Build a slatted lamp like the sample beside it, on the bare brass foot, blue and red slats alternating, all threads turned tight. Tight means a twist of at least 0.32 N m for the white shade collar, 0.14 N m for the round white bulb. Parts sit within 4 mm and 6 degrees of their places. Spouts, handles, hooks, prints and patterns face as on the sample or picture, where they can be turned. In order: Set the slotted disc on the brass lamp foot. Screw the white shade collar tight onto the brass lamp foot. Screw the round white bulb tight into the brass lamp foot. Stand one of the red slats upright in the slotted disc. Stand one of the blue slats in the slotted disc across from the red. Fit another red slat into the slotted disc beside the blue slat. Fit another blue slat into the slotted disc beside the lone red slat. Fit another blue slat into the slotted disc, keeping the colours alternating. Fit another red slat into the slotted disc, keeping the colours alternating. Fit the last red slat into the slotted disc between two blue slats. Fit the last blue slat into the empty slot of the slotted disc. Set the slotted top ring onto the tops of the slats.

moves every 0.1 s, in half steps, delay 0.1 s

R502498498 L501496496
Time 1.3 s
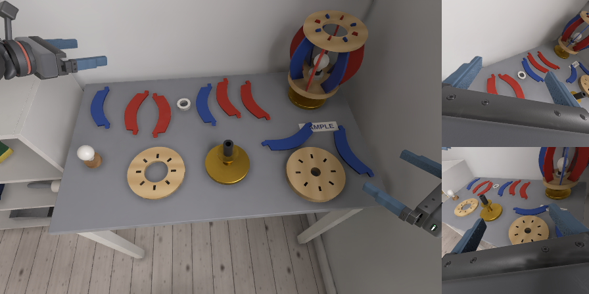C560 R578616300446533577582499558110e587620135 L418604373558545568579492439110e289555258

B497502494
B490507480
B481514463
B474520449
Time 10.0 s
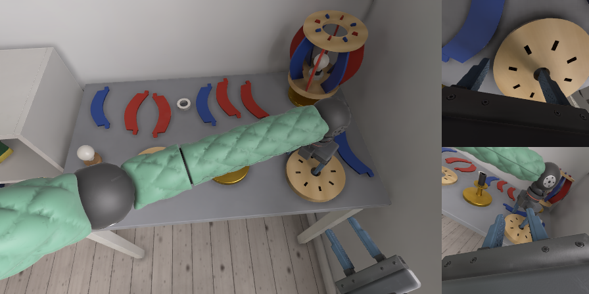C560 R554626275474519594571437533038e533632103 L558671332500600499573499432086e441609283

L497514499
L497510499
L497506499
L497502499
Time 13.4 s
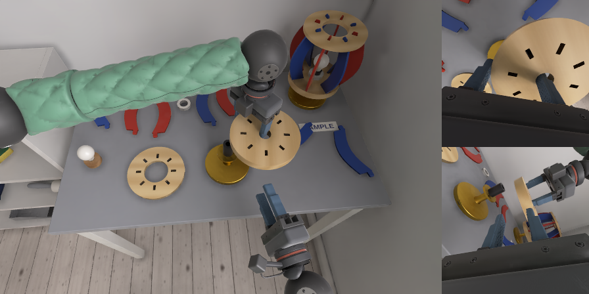C560 R519637298471504596518402509038e525638119 L512633339500600501567501426074e390591313

R460508537512496479500 L417528511500502500500
R471506532509496482500 L441536506
R482500522506498488500 L471530500500502500500
R494500510 L490518498
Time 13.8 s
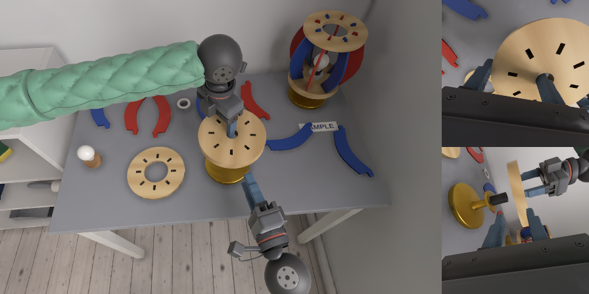C560 R511639306469500595502400501038e521640127 L495639342500600500566500425074e373590312

L499502498
hold
R498496496
hold
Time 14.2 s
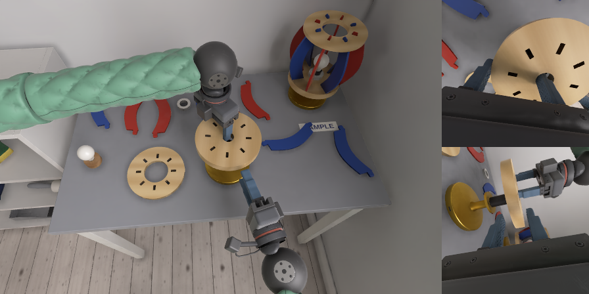C560 R510640307468500595500400500038e521640129 L494642342500600501565501424074e371590311

hold
R503498496 L503494496
hold
hold
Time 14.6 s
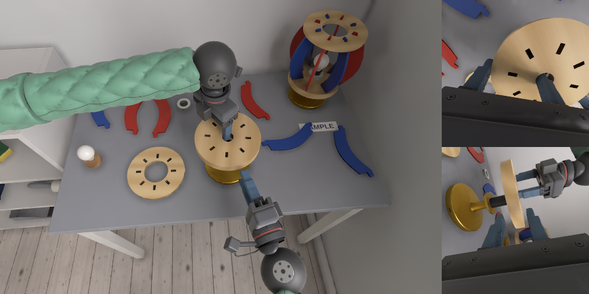C560 R510640307468500595500400500038e521640129 L493642342500600501565501424074e371590311

R500496496
hold
R501496497
R500496500
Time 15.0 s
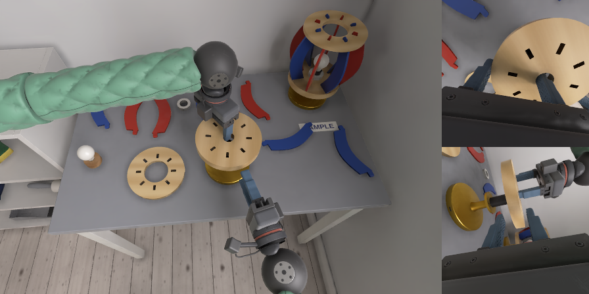C560 R510640307468500595500400500038e521640128 L494642342500600501565501424074e371590311

R498498505502500499500
R494498512
R493498519
R491498527
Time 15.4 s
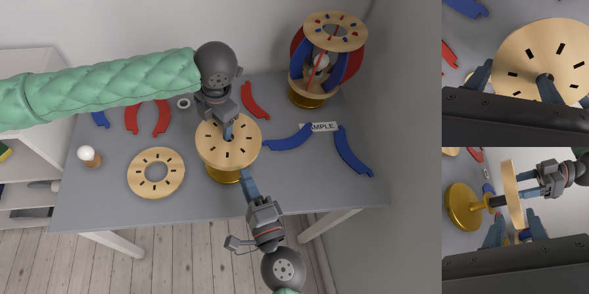C560 R509640309468500595499400500038e520640130 L494642342500600501565501424074e371590311

R491496531
R489496532
R490498529
R491496527
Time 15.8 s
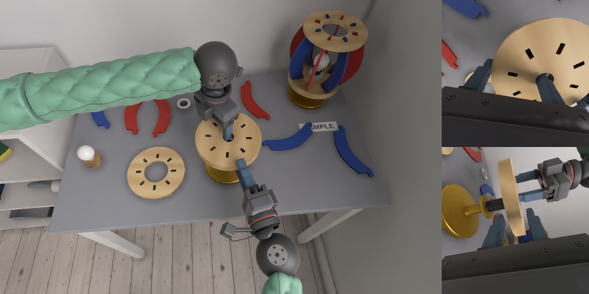C560 R507640316468500595499400499038e519641137 L494642342500600501565501424074e371590311

R493494519
R495498509
hold
hold
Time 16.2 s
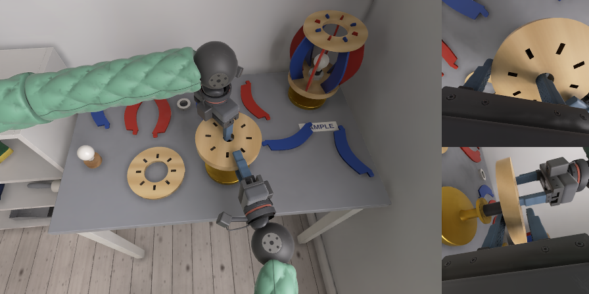C560 R506640320468500595499400500038e518641141 L494642342500600501565501424074e371590311

R501496497
hold
R499496498501500502462
hold
hold
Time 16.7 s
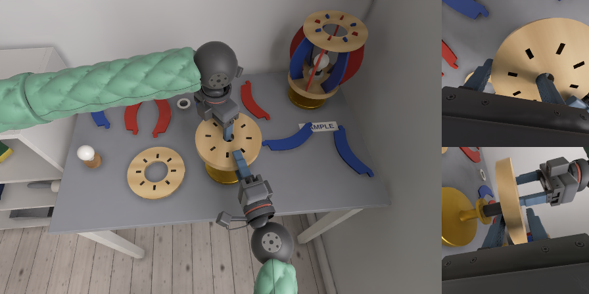C560 R505640320468499595500400499038e518641142 L494642342500600501565501424074e371590311

hold
R501496497 L501496497497500499500
hold
hold
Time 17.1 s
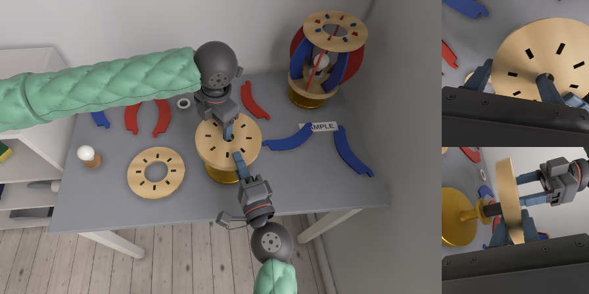C560 R506640321468500595500400500022e518641142 L494642342500600500565500424074e371590311

L500494496
hold
hold
L501496497500500500510
hold
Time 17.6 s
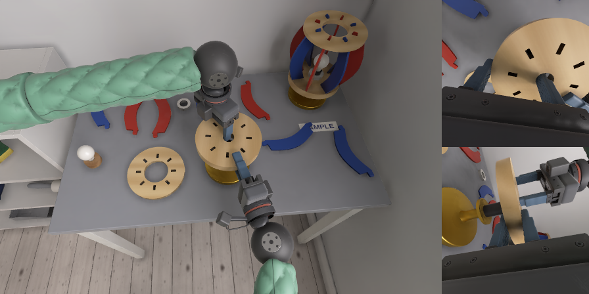C560 R506640320468500595500400500022e518641142 L494642342500600500565500424074e371590311

hold
hold
L500496496
L500486496
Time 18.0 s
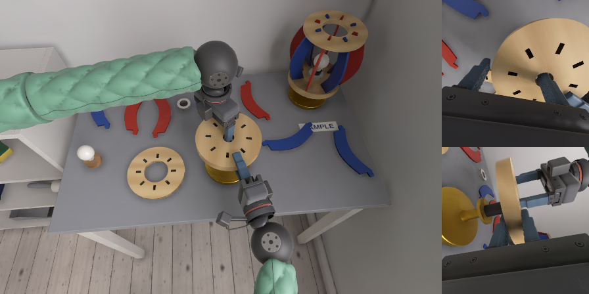C560 R506640320468500595500400500022e518641142 L494642342500600500565500424084e371590311

L501476497
L501470497
L501472497
L499482498
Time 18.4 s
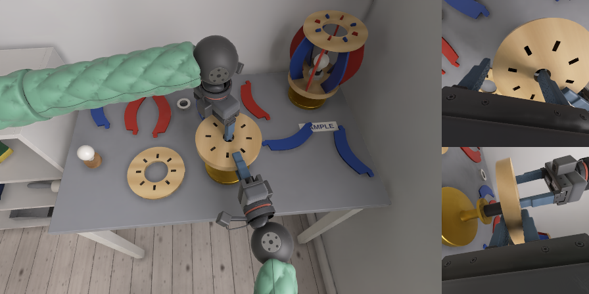C560 R506640320468500595500400500022e518641142 L494638342500600500565500424084e371589312

hold
hold
hold
R497496499492500497500e519496513
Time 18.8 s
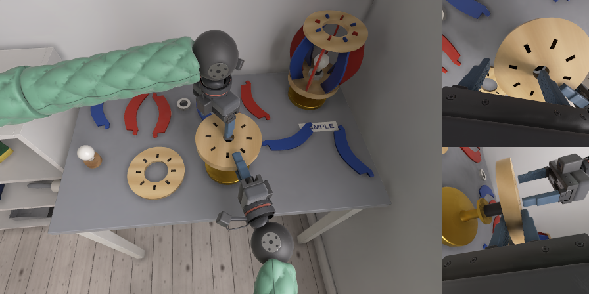C560 R506640320468500595500400500022e518641142 L494636342500600500565500424084e371588312

R496498502483500493500e503498516
R500498500483500493500
R499498498489502496500
R500498496
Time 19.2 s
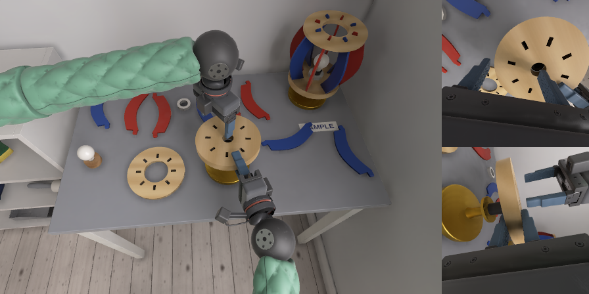C560 R505641321469512594495401511022e517641143 L494636342500600500565500424084e371588312

R501500493
R500502491508498503500e529496501
R500504491516498506500e539494499
R501510493519498507500e535494503
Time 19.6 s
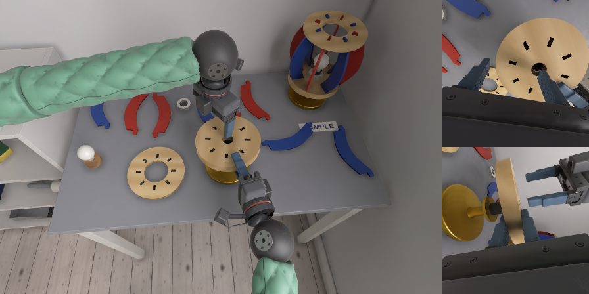C560 R505642320469510595496400509022e516641142 L494636342500600500565500424084e371588312

R500512496519500507500e523496507
R501508497e514498511
Re508498512
hold
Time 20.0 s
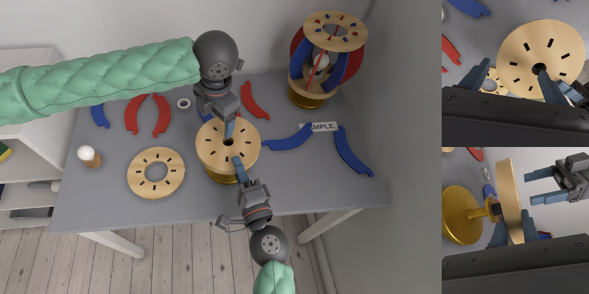C560 R505645320469500595500400500022e521640141 L494636342500600500565500424084e371588312

R501494497503500501500
R501494497
hold
hold
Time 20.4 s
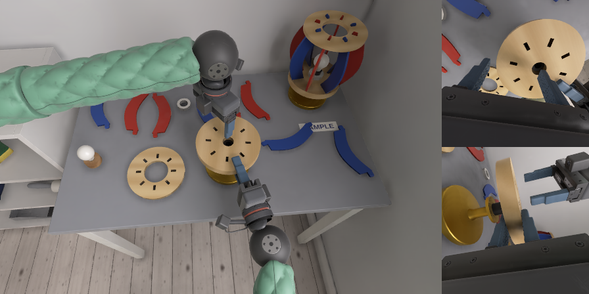C560 R505645320469500595500400499022e521640141 L494636342500600500565500424084e371588312

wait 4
R501502497
R501512497
R499524498
R499532498
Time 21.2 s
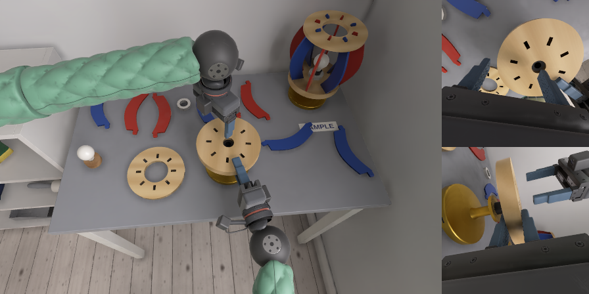C560 R506647320469499595500400499022e519641141 L494636342500600500565500424084e371588312

R501530497500500500500
R501524497497500499500
R501514497
R501504497500500500500
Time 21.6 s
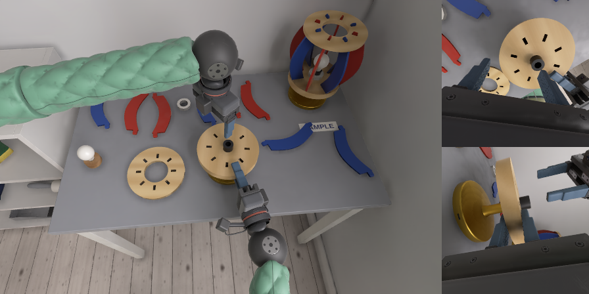C560 R506654320469501595499400501022e515641142 L494636342500600500565500424084e371588312

R498500496
hold
hold
hold
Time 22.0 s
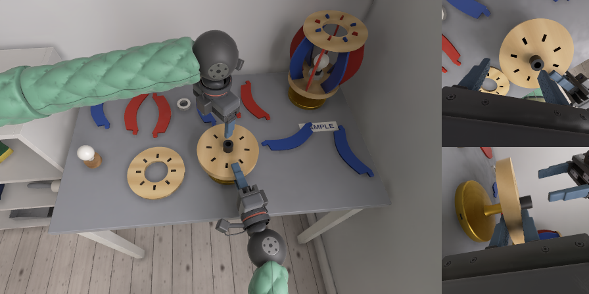C560 R505654320469501595499400500022e513641142 L494636342500600500565500424084e371588312

hold
hold
R502500499
hold
hold
